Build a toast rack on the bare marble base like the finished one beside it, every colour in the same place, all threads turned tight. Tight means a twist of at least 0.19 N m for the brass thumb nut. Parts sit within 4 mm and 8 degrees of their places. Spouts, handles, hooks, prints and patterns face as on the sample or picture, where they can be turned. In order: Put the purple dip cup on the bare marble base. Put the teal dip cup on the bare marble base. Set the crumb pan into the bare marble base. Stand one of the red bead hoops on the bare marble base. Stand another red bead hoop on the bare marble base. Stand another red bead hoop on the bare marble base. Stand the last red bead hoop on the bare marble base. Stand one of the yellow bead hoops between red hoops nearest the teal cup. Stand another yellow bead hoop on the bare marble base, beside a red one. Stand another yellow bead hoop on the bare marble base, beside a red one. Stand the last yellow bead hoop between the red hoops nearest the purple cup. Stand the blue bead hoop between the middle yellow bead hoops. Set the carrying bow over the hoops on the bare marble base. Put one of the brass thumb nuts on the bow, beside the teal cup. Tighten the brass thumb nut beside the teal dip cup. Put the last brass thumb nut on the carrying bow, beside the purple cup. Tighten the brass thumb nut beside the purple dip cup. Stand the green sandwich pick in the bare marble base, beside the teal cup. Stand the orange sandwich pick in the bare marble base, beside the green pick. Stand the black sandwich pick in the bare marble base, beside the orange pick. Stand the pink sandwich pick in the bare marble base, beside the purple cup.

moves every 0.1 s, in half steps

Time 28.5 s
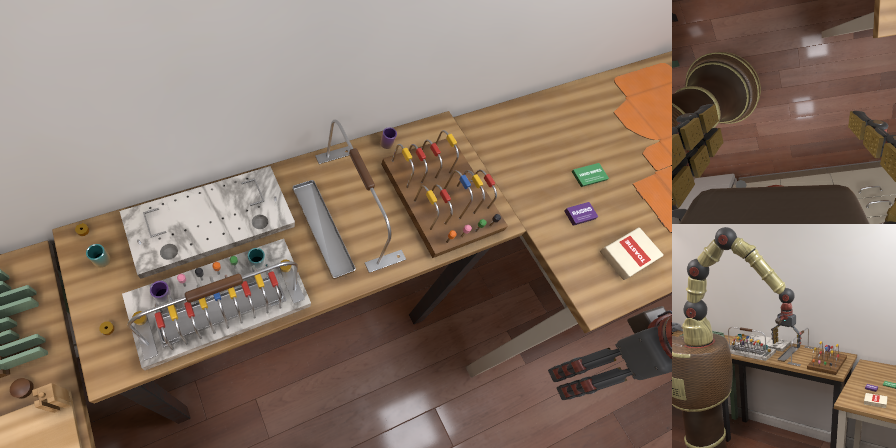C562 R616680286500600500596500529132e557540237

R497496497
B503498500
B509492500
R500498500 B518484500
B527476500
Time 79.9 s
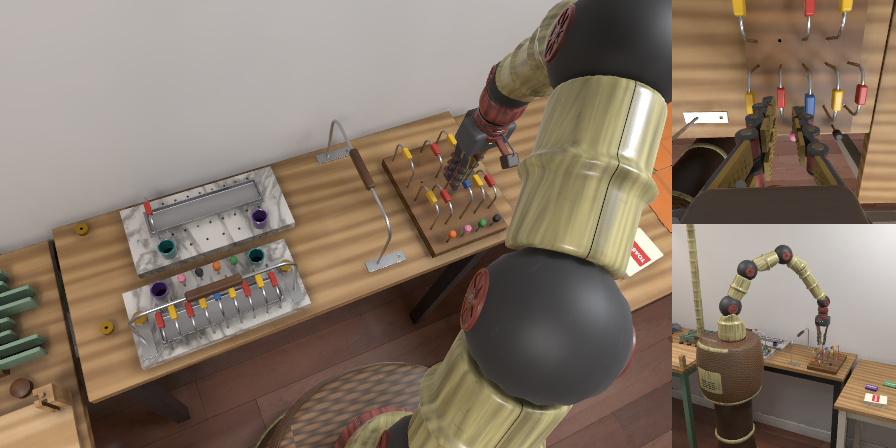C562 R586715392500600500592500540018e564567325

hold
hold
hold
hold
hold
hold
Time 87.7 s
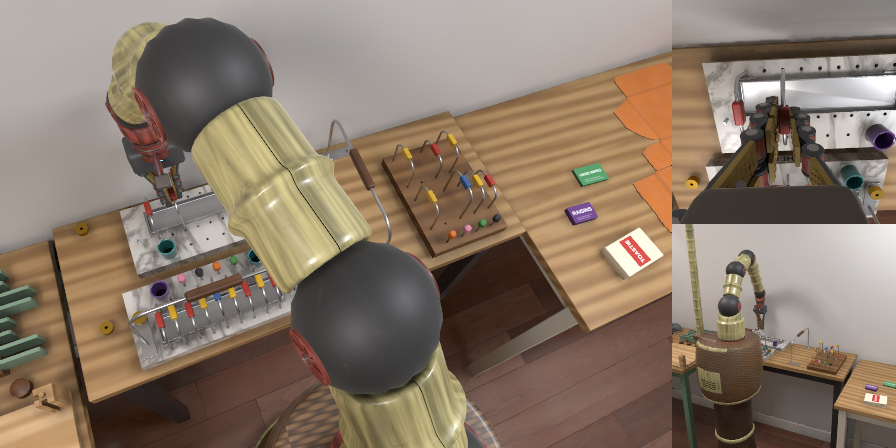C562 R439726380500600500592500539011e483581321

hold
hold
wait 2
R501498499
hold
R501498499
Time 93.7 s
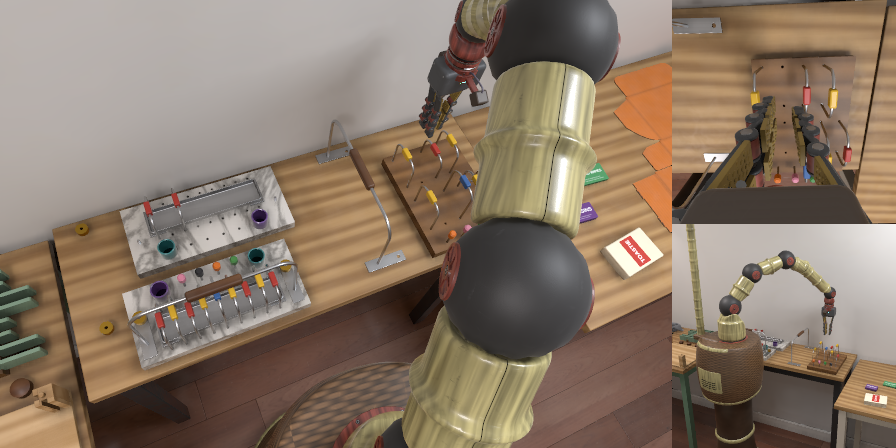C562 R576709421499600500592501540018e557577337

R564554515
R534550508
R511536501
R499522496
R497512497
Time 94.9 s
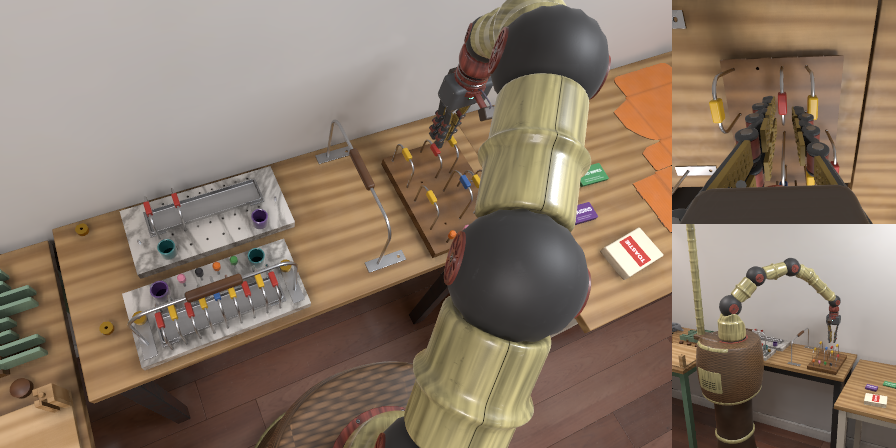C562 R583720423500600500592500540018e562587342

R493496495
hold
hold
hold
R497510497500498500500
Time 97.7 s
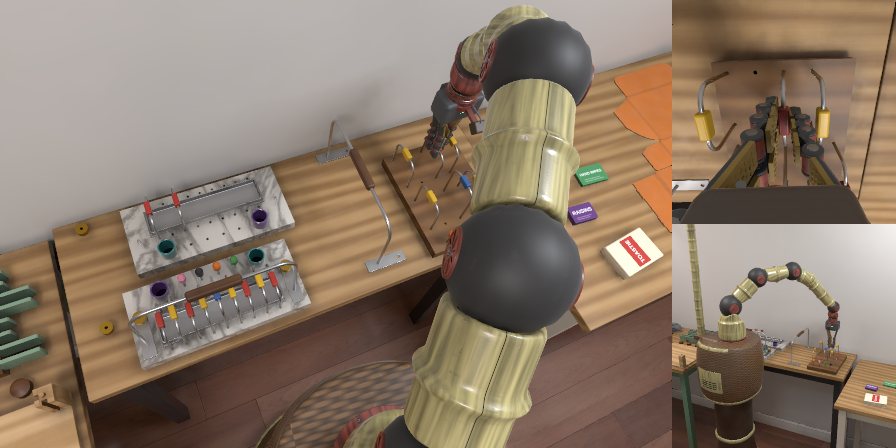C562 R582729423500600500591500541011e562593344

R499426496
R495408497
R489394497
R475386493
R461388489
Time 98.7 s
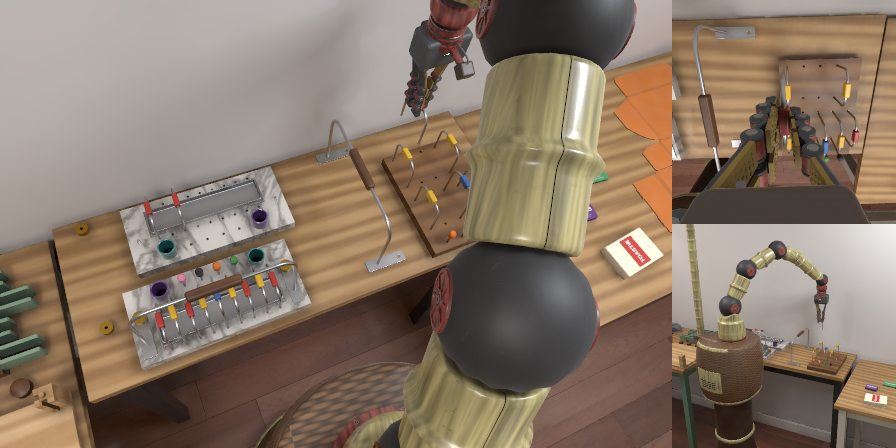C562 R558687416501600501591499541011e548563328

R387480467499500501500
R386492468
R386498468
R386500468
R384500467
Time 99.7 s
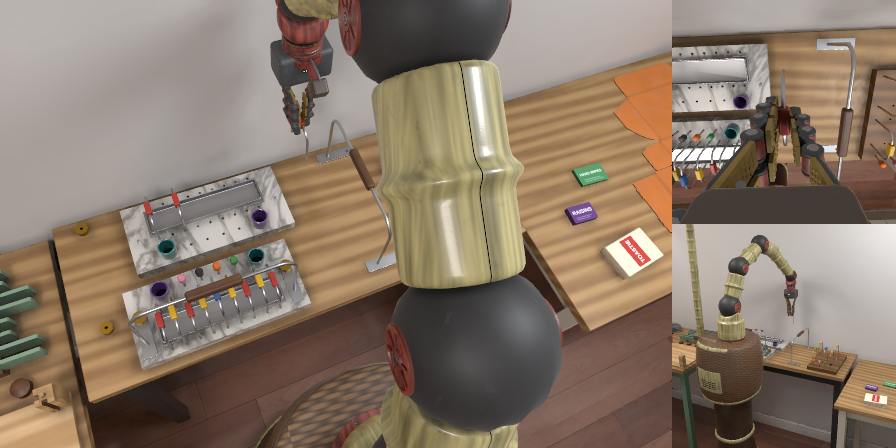C562 R499687400501600500592499540011e521556319

R391516468
R395528470
R400542472
R409562474
R423576477
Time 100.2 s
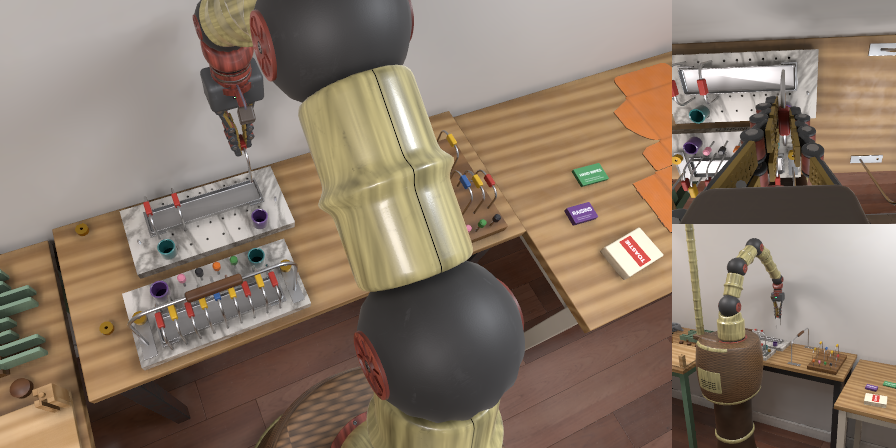C562 R472699393501600499592499540011e507562319

R444592483
R461598487
R479590492
R492572497503500503500
R500550497
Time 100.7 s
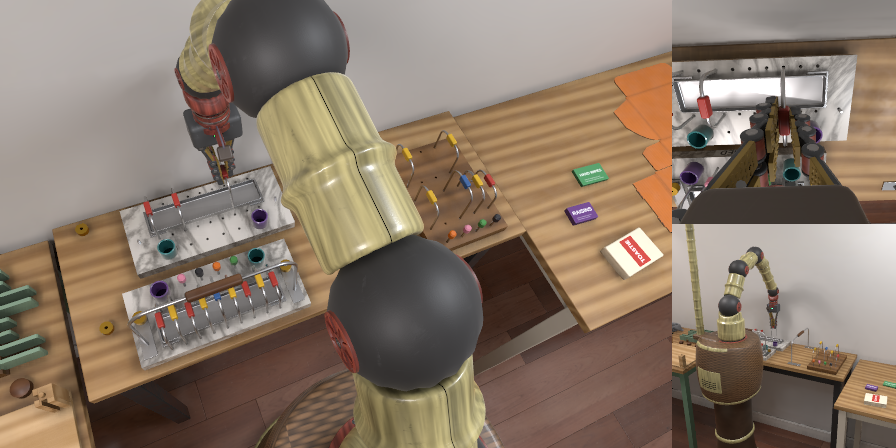C562 R464722391501600499592500540011e498575326

R504532496
R504516499
R503510500
hold
R501498499
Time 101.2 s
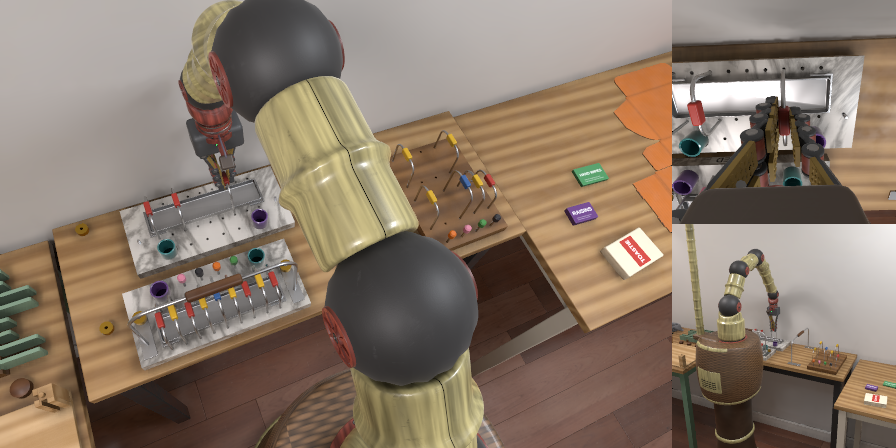C562 R464726391500600500592500540011e497579328

hold
hold
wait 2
R506496500
R507496502
hold
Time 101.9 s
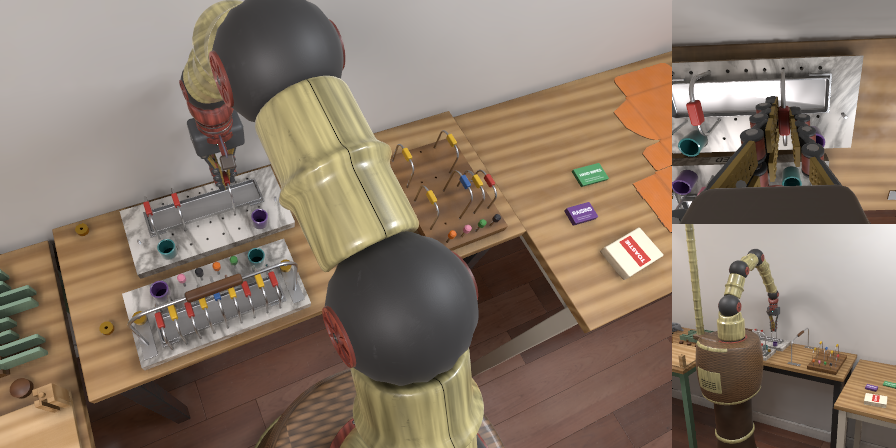C562 R464726391500600500592500540011e497579328

hold
hold
R501498499500502500500
R500498500
R500500500
R501500499
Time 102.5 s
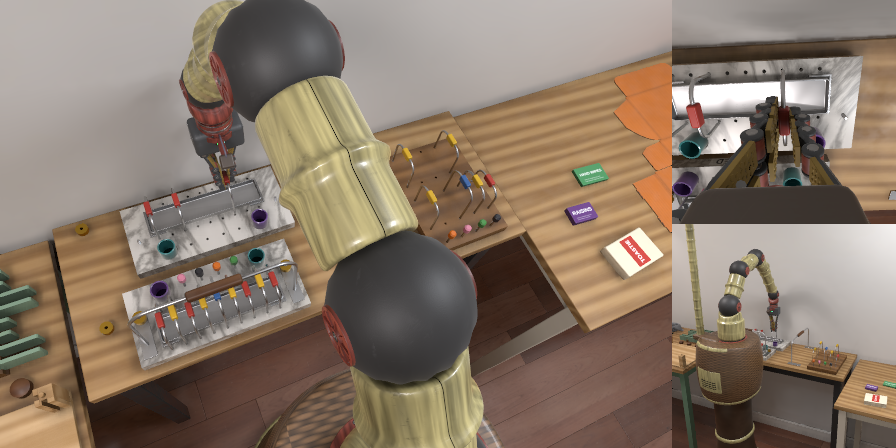C562 R464726392500600500592500539011e497579328

hold
hold
hold
R503498497
R503500497
R503502497
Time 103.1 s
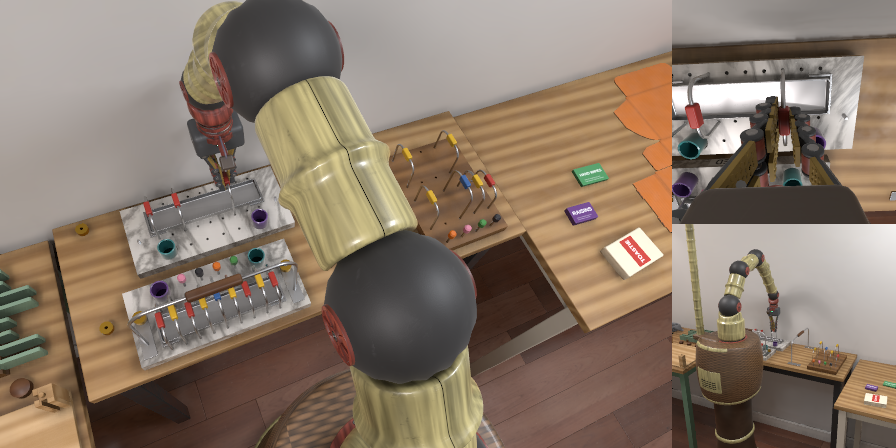C562 R464727391500600500592500539011e497580328

R503504497
R503506497
R503508497
R501508499
R503508497
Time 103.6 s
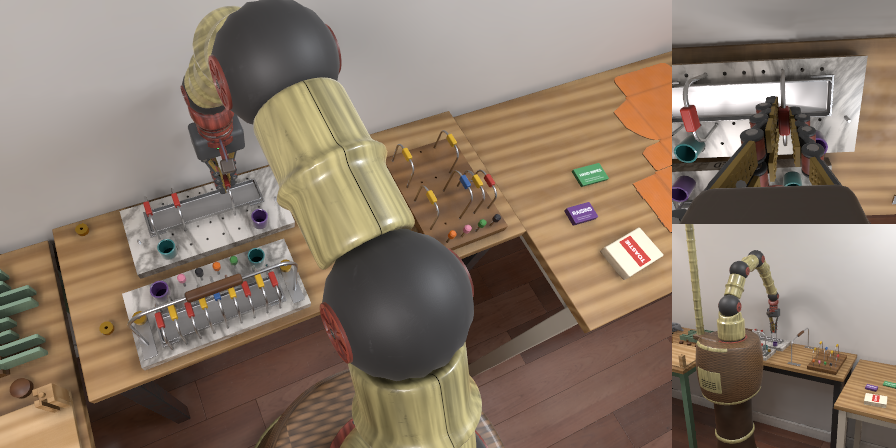C562 R464729391500600500592500539011e496581329

R503506497501498501500
R503508497
R504508499500500503500
R504508499
R504506499500500500510
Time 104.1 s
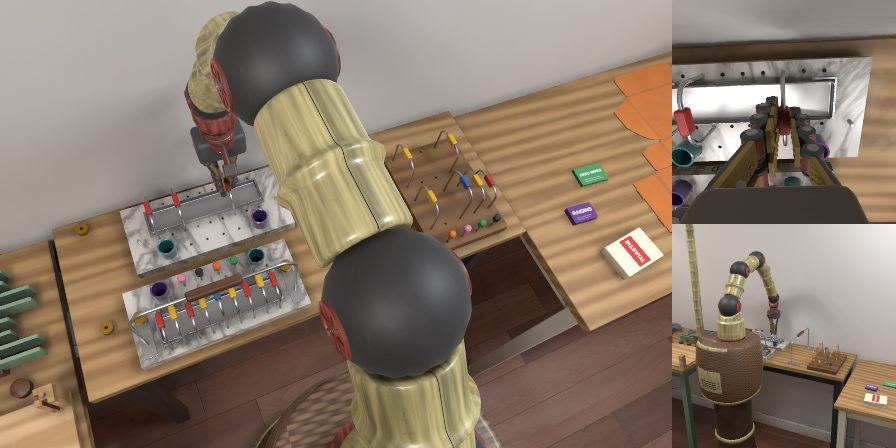C562 R464732391499600500592501539011e496583330

R503502497500500500507
hold
hold
hold
hold
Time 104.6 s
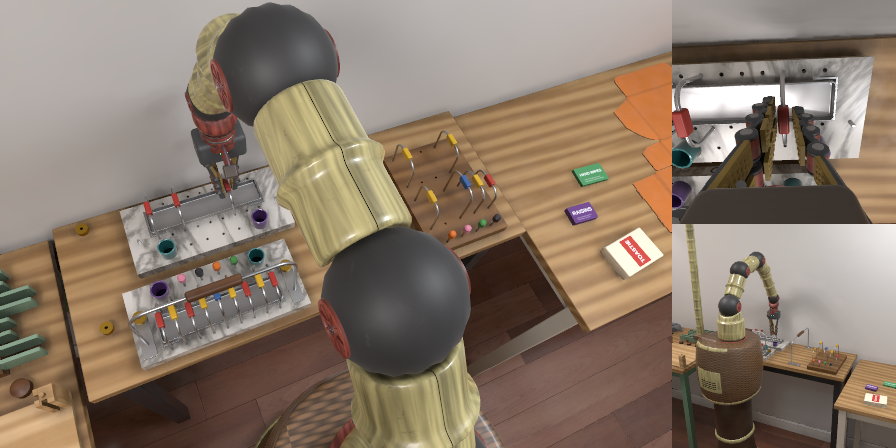C562 R464733391499600500592501539018e496584330

hold
hold
R501478499
R504458499
R511428501
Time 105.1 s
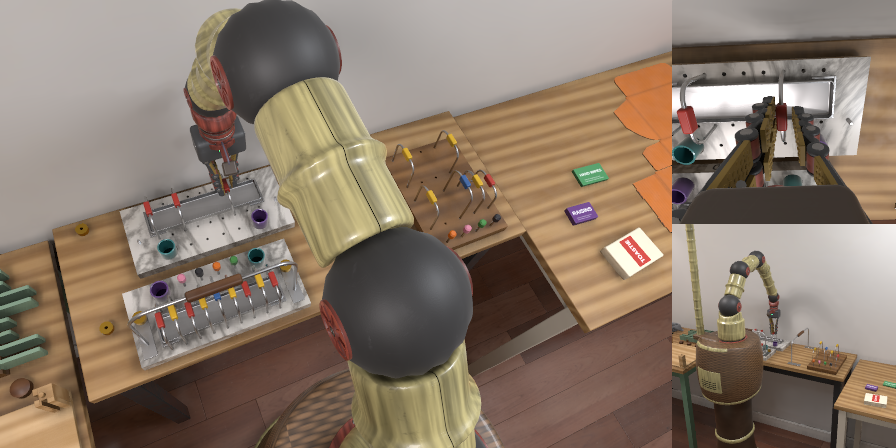C562 R464729391499600500592501539018e497581329

R523410498
R545400503
R571410504
R593428508
R606448510
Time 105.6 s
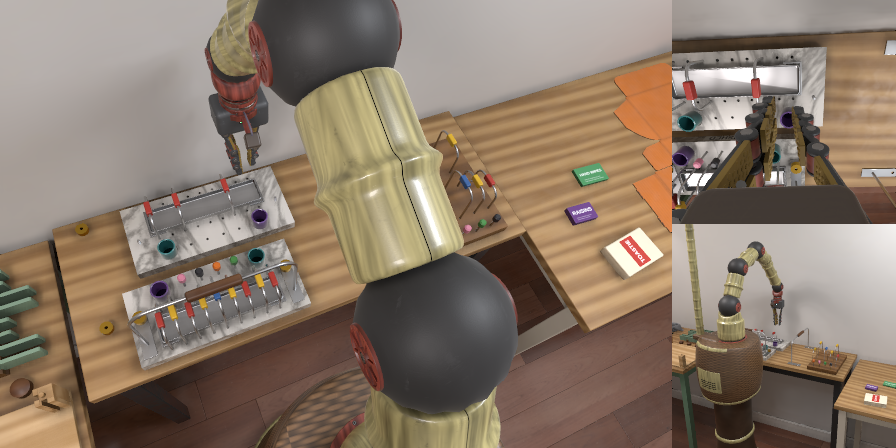C562 R478708392498600500592501539018e508566322

R613466509
R616478509
R617488508
R619494507500500497500
R620498508
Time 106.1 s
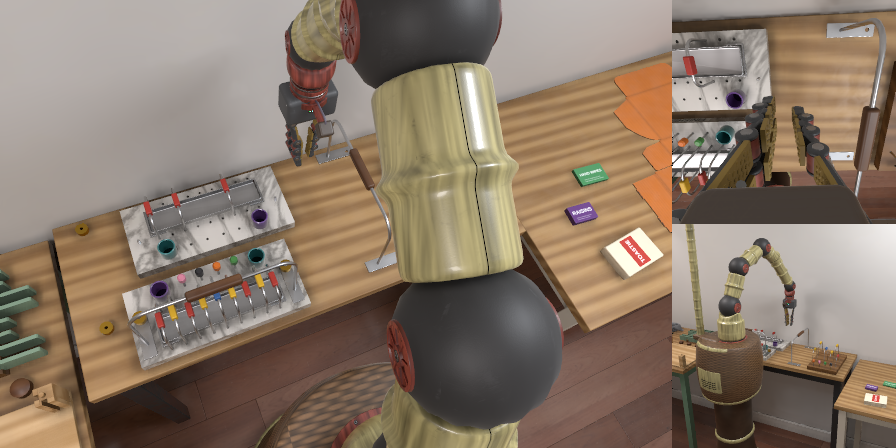C562 R507703395498600500592502539018e523560321

R620496508
R619498507
R619498507
R619498507
R619498507
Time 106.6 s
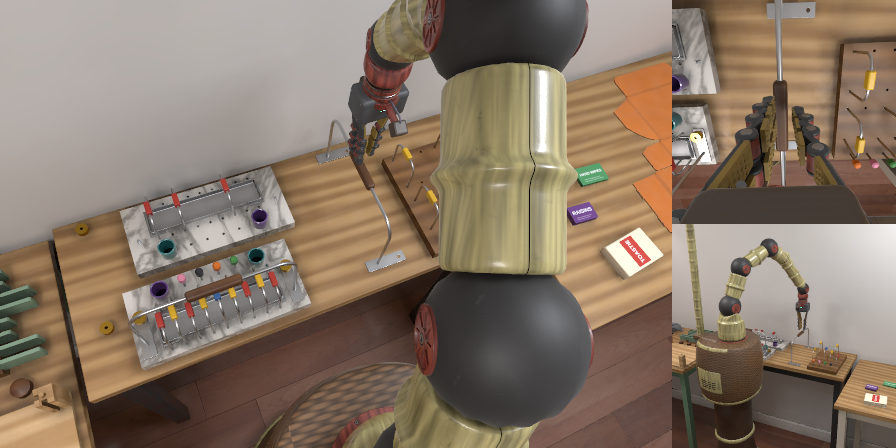C562 R538703397499600500592501539018e538560323

R616498506
R616498506
R616496509
R616498506500498497500
R614496508
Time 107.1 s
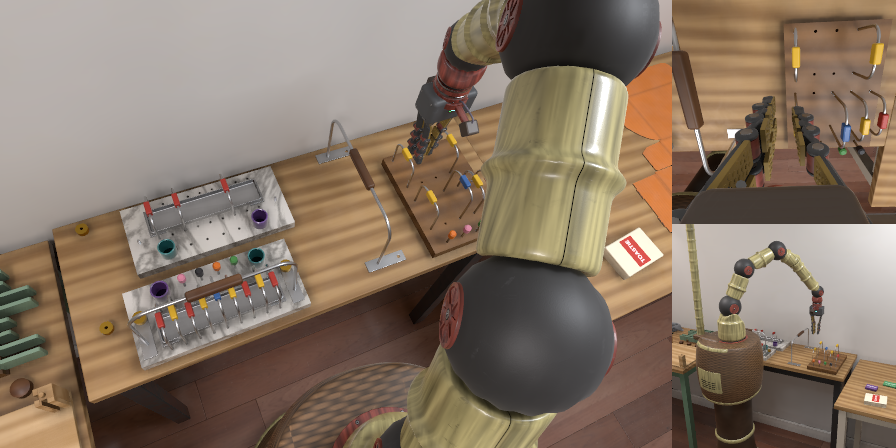C562 R568703400499600500592501540018e553563324

R614500505
R614502508
R613510506
R611518508
R606530504
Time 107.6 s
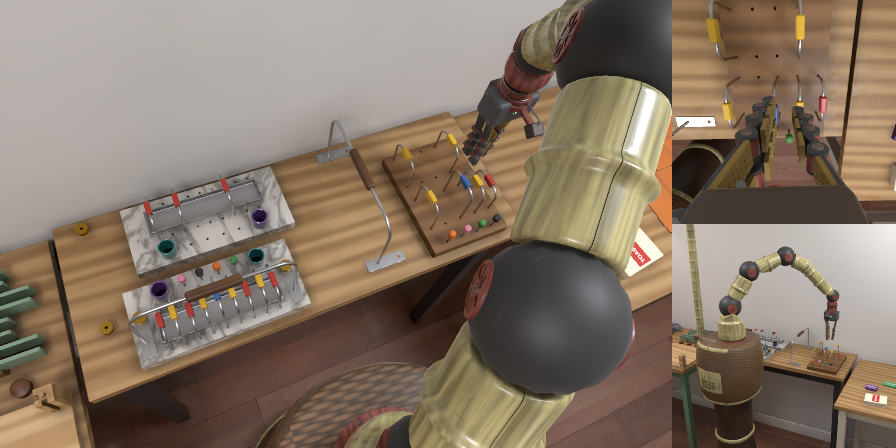C562 R598706403499600500592501540018e569570327

R589544504
R565552504
R534550499
R511538498
R499522499
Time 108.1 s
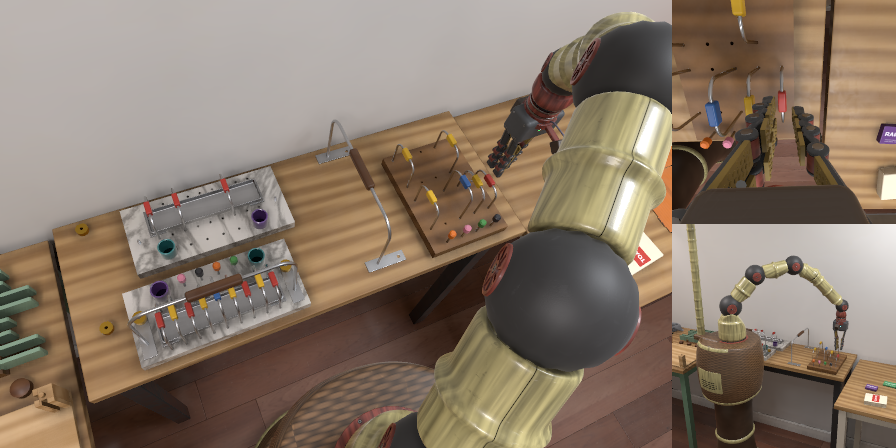C562 R614719404499600500592501540018e578582332

R496512498
R497504497
hold
hold
hold
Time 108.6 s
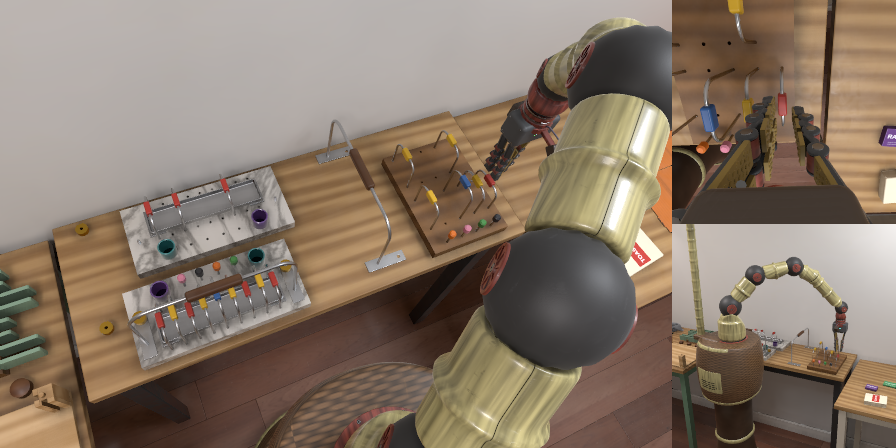C562 R613721404500600500592500540018e579583332

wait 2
R496494498
R495494497
R495496497
Re501500513
R497496497
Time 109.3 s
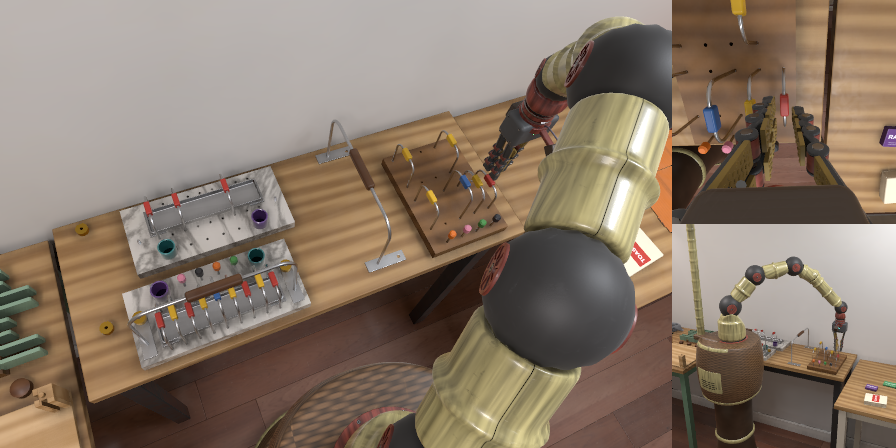C562 R612721404500600500592500540018e578582332

hold
R499500496
R500510494500502500500
R500522494
R500534494
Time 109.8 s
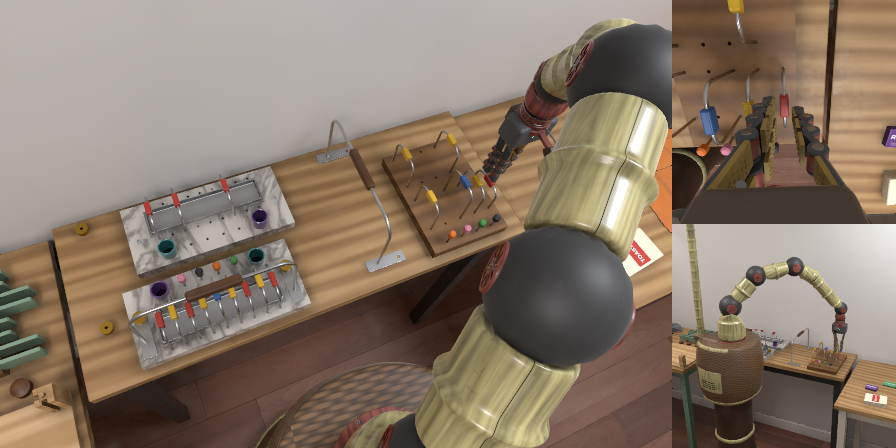C562 R613723404500600500592501539018e579584333

R500540497
R499538499
R497530497
R497518497
R499510496501500499482
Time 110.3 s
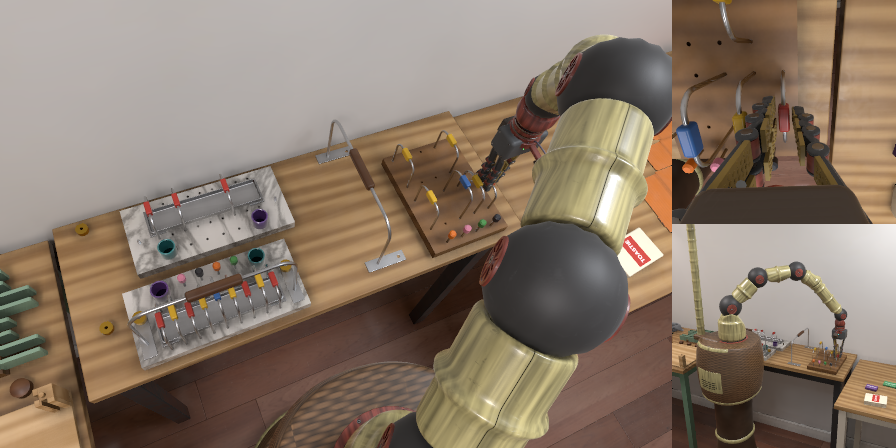C562 R613733404500600500592501539018e580590336

R500502497
R499500496
R497498497
hold
hold
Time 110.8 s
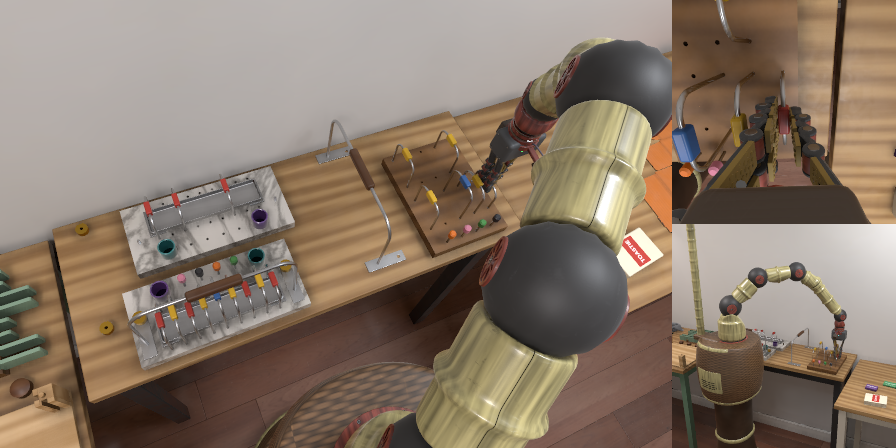C562 R613734403500600500592500539011e580591336

hold
hold
hold
R500478497
R500460497
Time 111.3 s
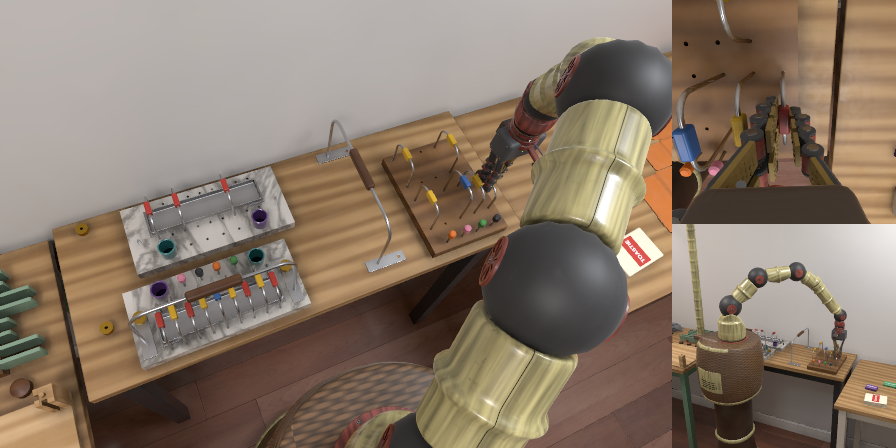C562 R613733403500600500592500539011e580590336

R499438499
R497428497
R493406498
R486394496
R475386499
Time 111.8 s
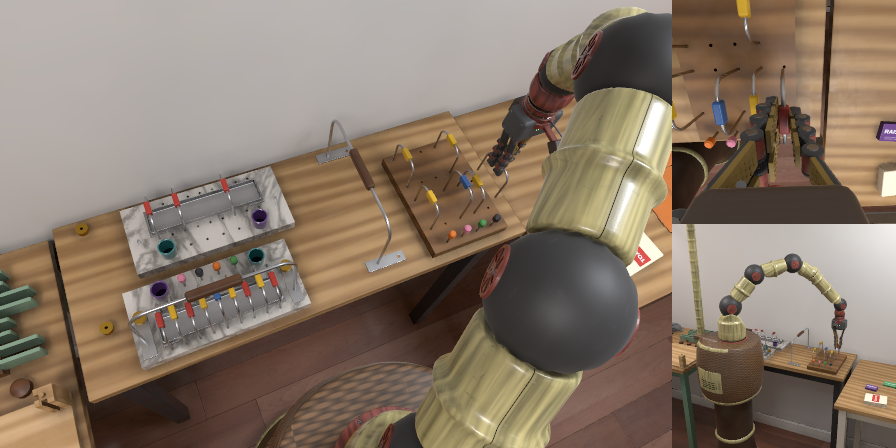C562 R612713403500600501592499539011e576576330

R459388496
R439398495
R422410494
R405430493
R393448494
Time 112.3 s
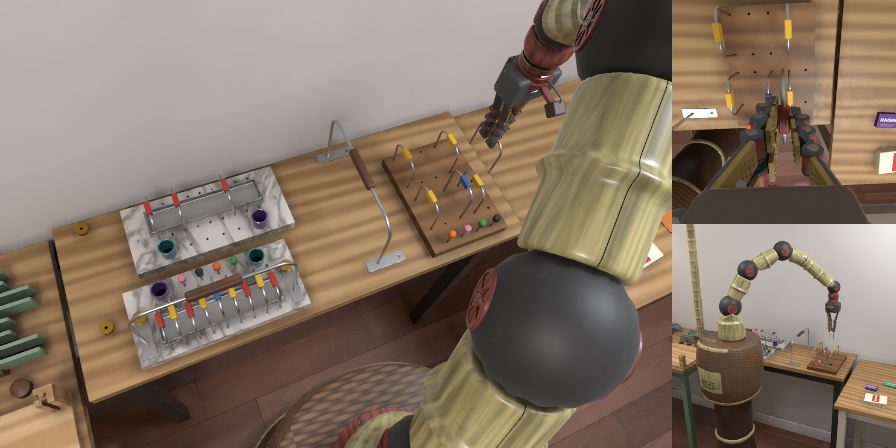C562 R595689403501600501592499539011e565560321

R386468492
R383480492
R380492492
R380500492
R380502492
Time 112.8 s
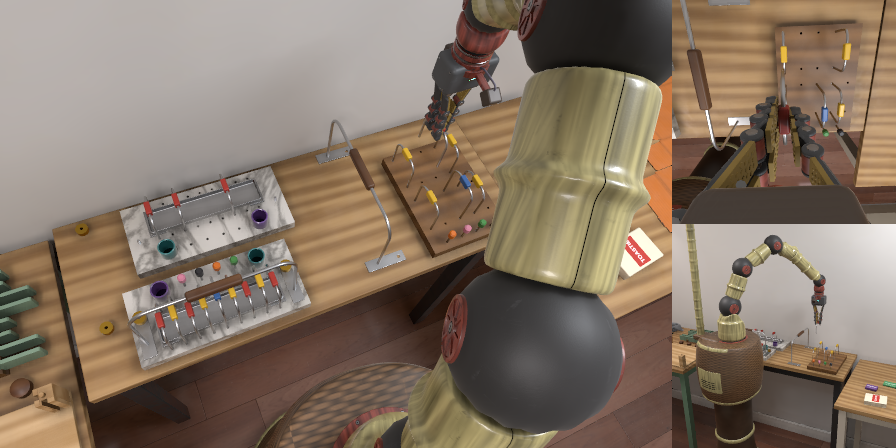C562 R565685401501600500592499539011e550554318

R380502492
R380500492
R382500491
R382502491
R382502491
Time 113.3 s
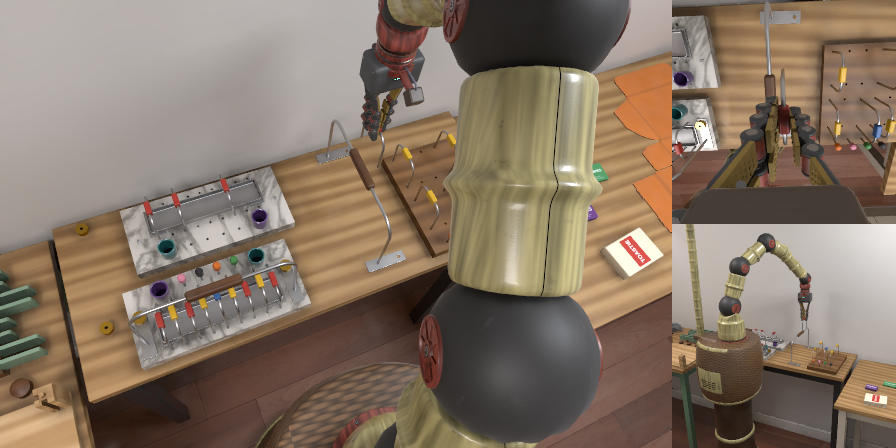C562 R535687399501600500592499539011e536553317

R380502492
R380502492
R383508492
R386514492
R389528492
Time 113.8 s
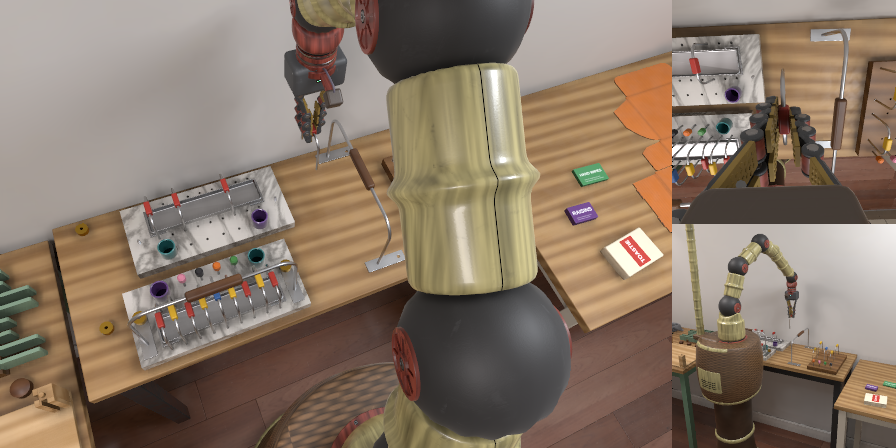C562 R504689398501600500592499539011e522555317

R393540494
R405560493
R420576494
R439592495
R458598498
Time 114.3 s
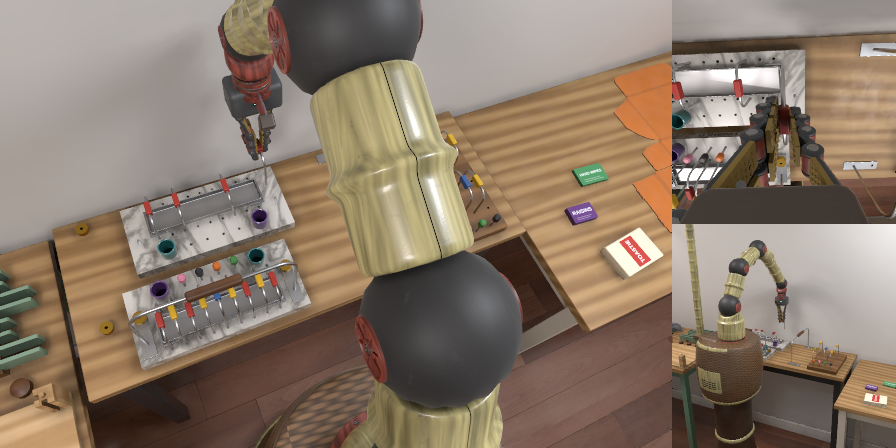C562 R480706396501600500592499539011e508566324

R478590496
R492574497
R500552497
R501534499
R503518497
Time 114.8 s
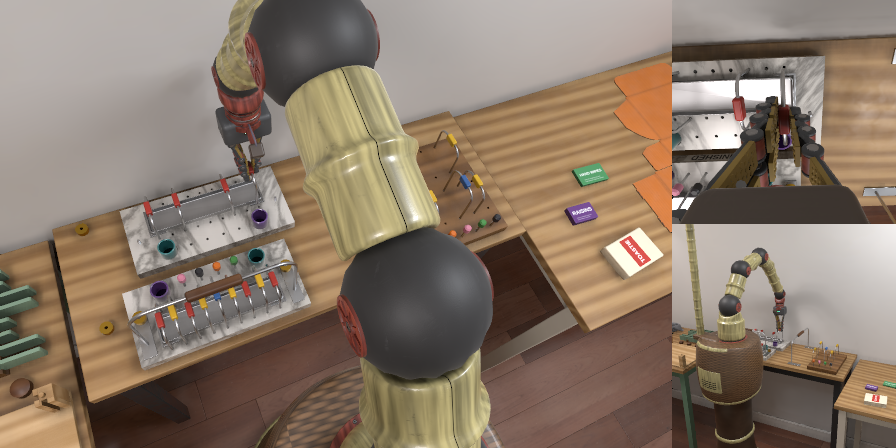C562 R476724396500600500592500539011e504577330

R503510500
hold
hold
R503496497
hold
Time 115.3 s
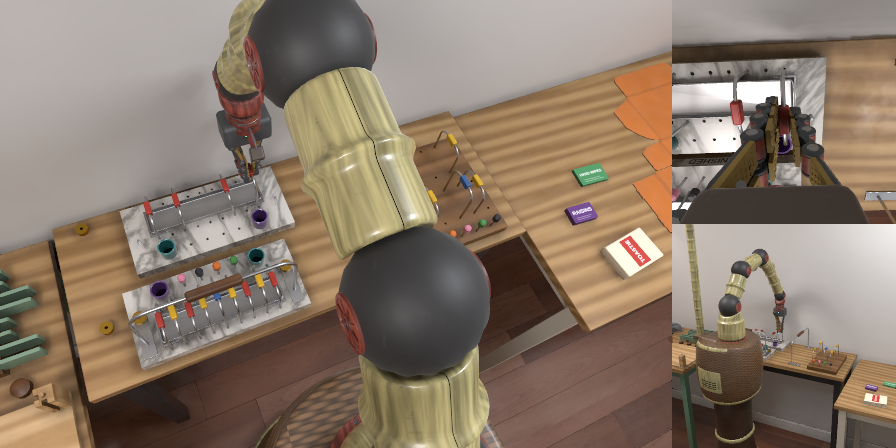C562 R476726396500600500592500539011e504578331

hold
hold
R504498499
R507498499
hold
hold
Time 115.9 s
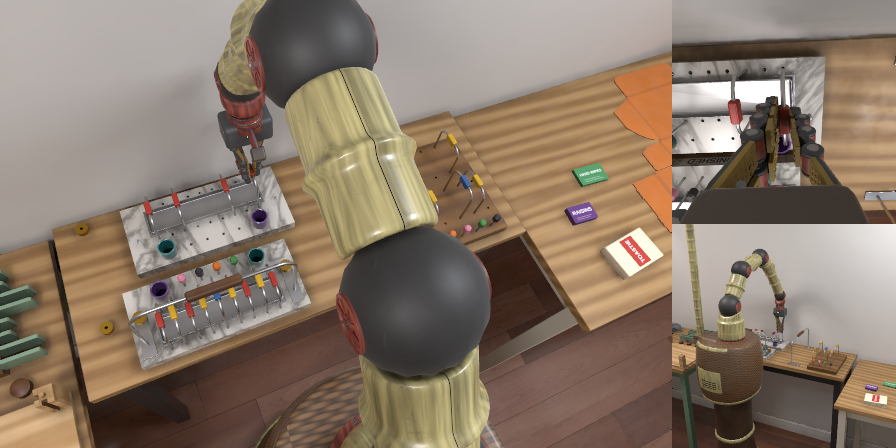C562 R477726396500600500592500539011e504579331

hold
hold
R503498500
hold
R503500500
hold
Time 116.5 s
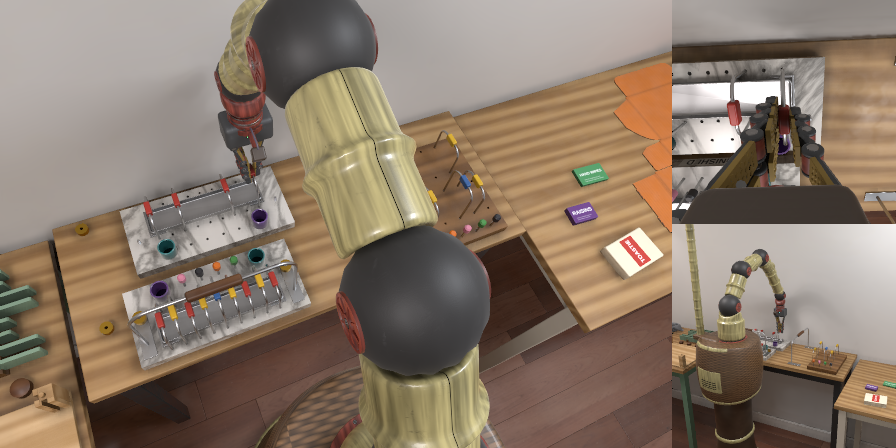C562 R477727397500600500592500539011e504579331

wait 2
R503496497
R503498497
R503500497
R501504499
R501506499
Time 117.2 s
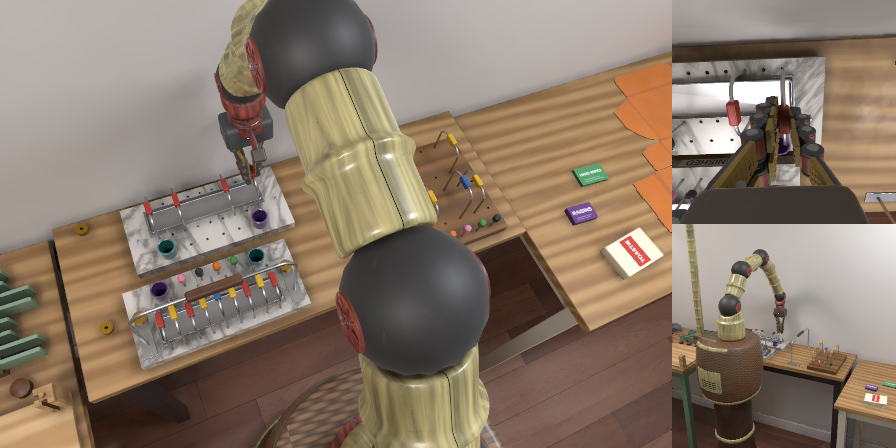C562 R477727396500600500592500539011e504580332

R501506499
R501506499
R503508497
R503508497
R503508497501500501500
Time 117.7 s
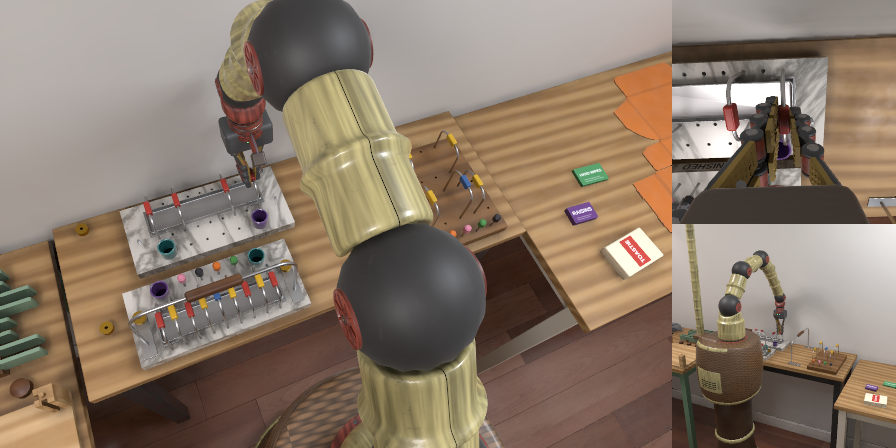C562 R477730396500600500592500539011e503581333

R503508497
R504508499
R504506499500500500510
R501504499500500500507
hold
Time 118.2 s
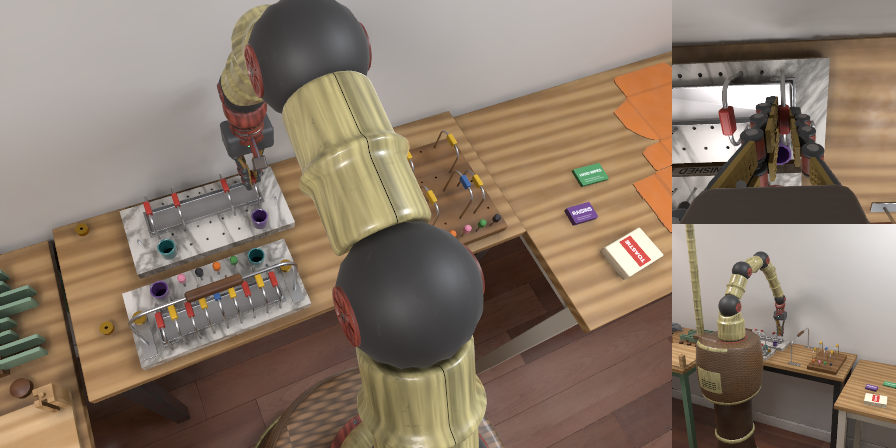C562 R477733396500600500592500539011e503583333

hold
hold
hold
hold
hold
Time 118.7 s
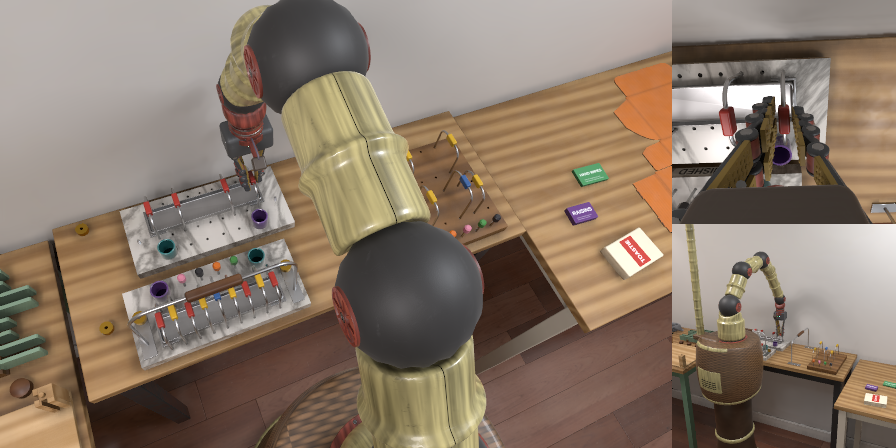C562 R477733396500600500592500539018e503583333

hold
hold
hold
hold
hold
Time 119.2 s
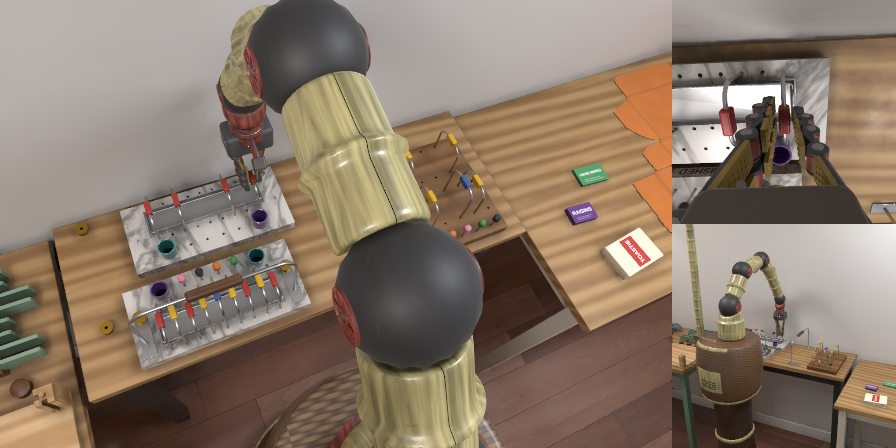C562 R477733396500600500592500539018e503583333

hold
hold
R503478497
R504458499
R511426501
R523408501
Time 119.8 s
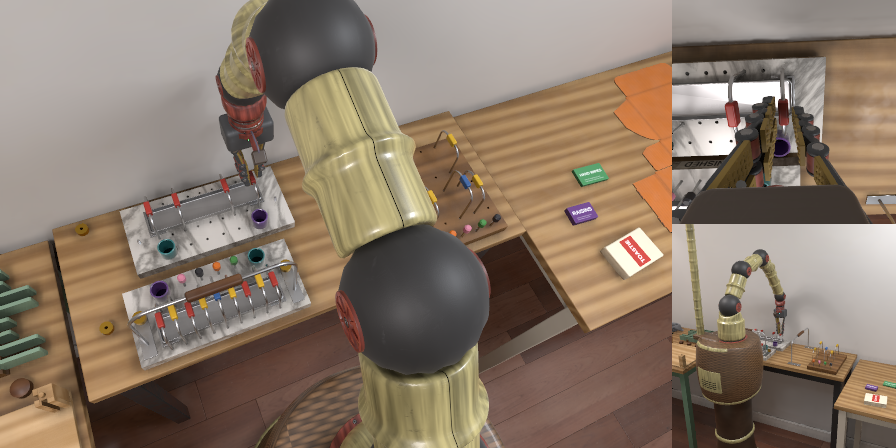C562 R478726396500600501592500539018e504578331

R546402510
R571412514
R594432518
R605448521
R614468522
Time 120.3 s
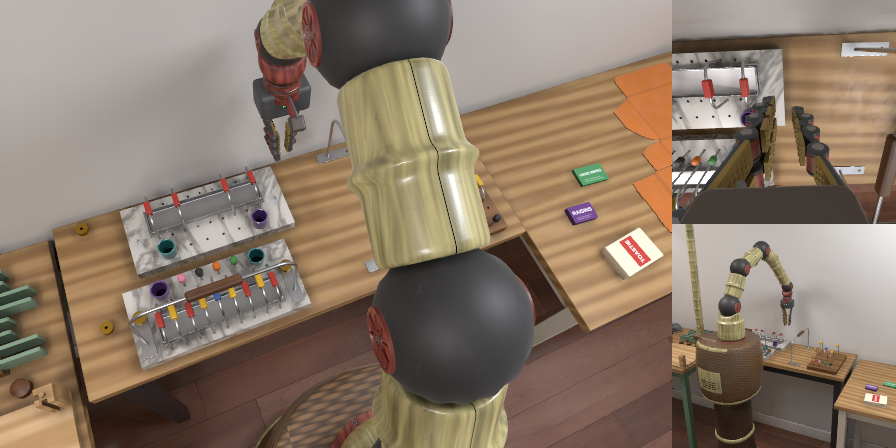C562 R496706400499600501592500539018e517565326

R615478523
R618488521
R618494521
R618498521
R616500522
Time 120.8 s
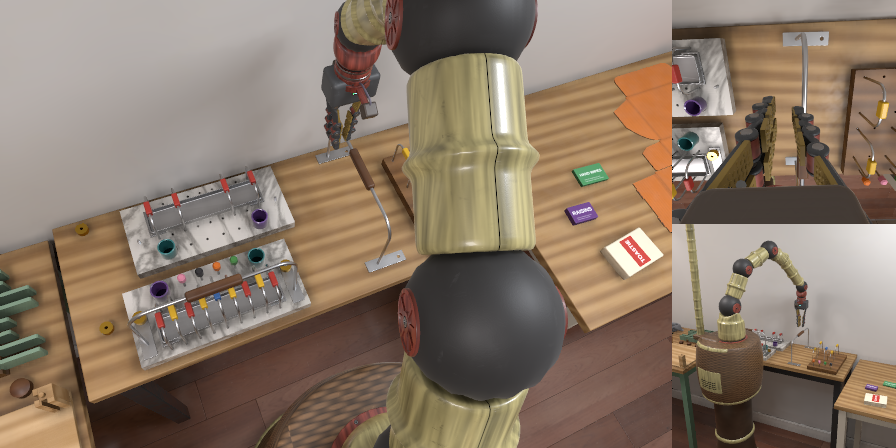C562 R526703407499600500592501539018e532564328

R616504522
R614508522
R612520520
R607528520500498497500
R588544515
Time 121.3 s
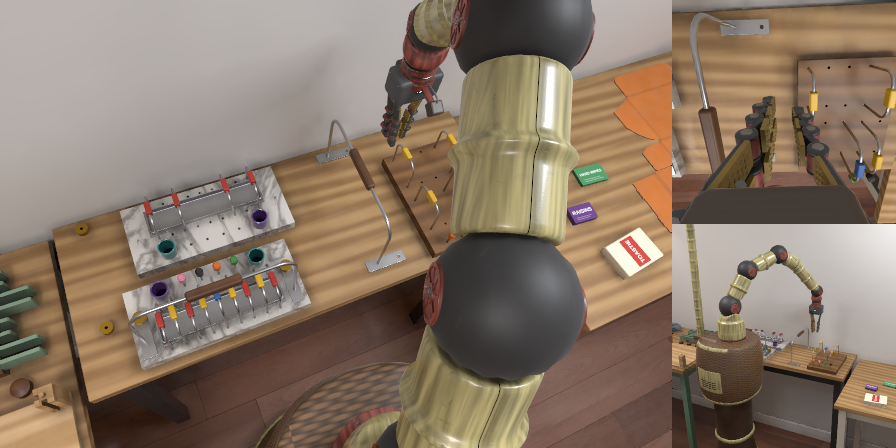C562 R555708413499600500592501540018e547571333

R567554512
R537552505
R513538499
R499522496
R496512496
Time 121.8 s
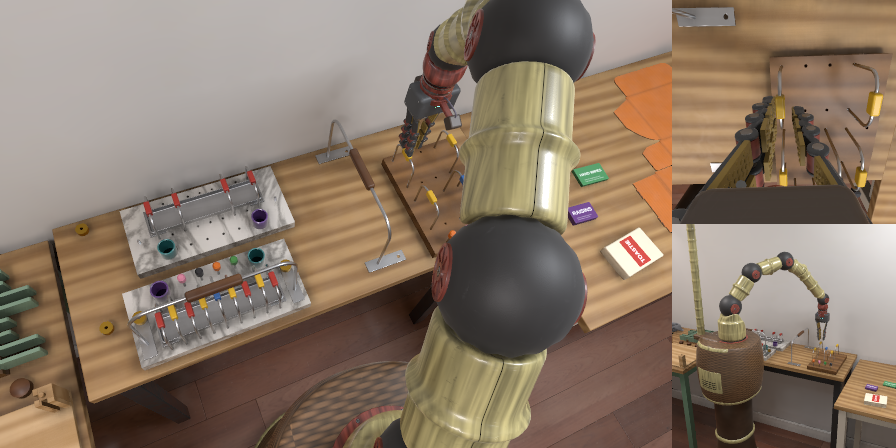C562 R565720415500600500592500540018e552579338

R497504497
hold
hold
hold
hold
